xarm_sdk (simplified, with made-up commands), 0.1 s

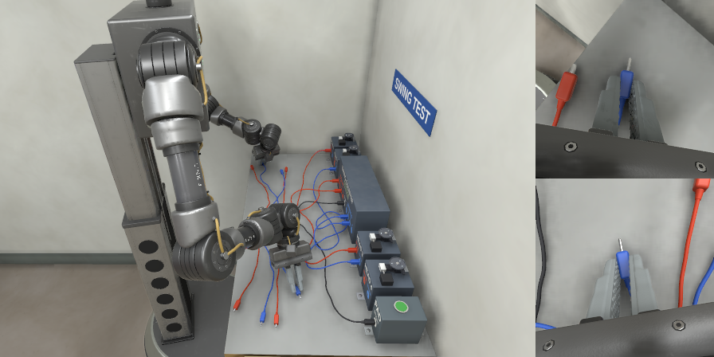R 317 -358 797, 7 -50 -87, -99 -14 0, 11. L 338 341 798, -12 49 -87, 97 24 0, 11. Base. Camera 147 -963 1590, 13 82 -56, 98 -18 -3
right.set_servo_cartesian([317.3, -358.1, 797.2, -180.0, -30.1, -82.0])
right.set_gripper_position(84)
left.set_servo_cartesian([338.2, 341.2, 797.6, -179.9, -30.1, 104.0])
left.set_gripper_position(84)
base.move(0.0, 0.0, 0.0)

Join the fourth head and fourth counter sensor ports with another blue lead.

right.set_servo_cartesian([320.6, -359.2, 809.1, -180.0, -30.1, -79.5])
right.set_gripper_position(0)
left.set_servo_cartesian([346.4, 337.3, 821.5, -180.5, -30.1, 103.3])
left.set_gripper_position(0)
base.move(0.2, 0.0, 0.0)
